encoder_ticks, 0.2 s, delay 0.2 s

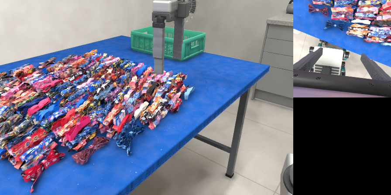R joints 21 7 3 99 0 74 -18, 425 -134 257, 0 0 -100, 0 -100 0, 128. Torso joints 157. Camera 184 498 482, 39 -80 -45, -90 -44 0
2287,2129,2081,3172,2044,2891,1844,128,157

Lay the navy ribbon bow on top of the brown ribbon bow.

2280,2136,2080,3169,2043,2887,1895,85,157
